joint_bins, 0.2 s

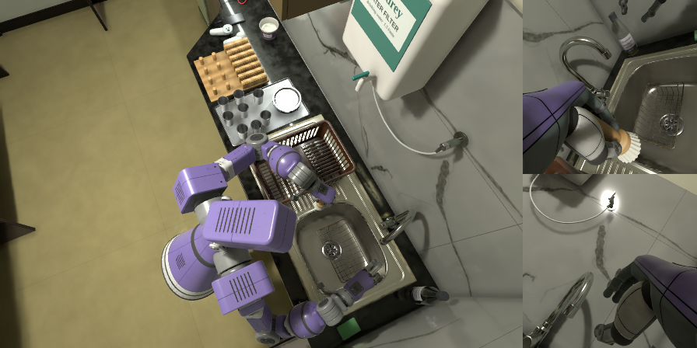R joints 21 28 28 131 58 -47 -15, 500 -304 1098, 78 17 -60, 57 17 80, 40, tips 15 19 124, 24 74 125, 6 75 125, -10 40 66. L joints 86 26 -50 120 55 -92 28, 464 -7 1059, 5 0 -100, -71 70 -3, 14, tips 15 -31 124, 23 -60 125, 6 -60 125, -10 -44 56. Torso joints 448. Base. Camera 129 -232 2293, 12 33 -94, 91 -40 -2

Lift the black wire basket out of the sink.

128 128 127 129 127 128 129 107 128 128 128 128 128 128 128 128 128 128 128 128 128 129 128 128 128 128 128 0 128 128 128 128 128 128 128 128 128 128 128 128 128 128 113 128
